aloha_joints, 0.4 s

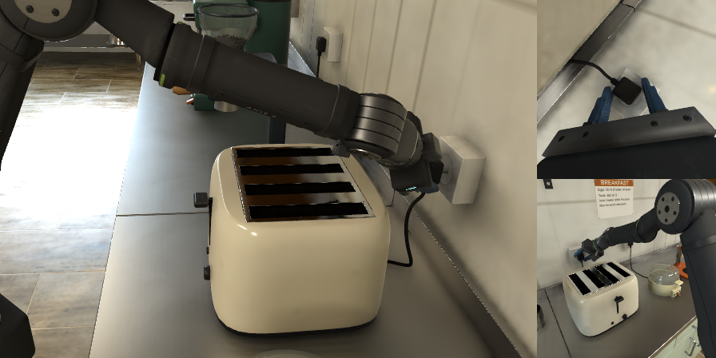R joints -40 40 68 59 41 -25, 523 577 1081, 12 82 -56, -53 53 66, 52. Camera 739 -183 1455, -50 72 -48, 80 59 5
[-0.691, 0.702, 1.189, 1.027, 0.708, -0.439, 0.47]

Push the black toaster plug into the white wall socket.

[-0.695, 0.745, 1.118, 1.000, 0.717, -0.398, 0.39]
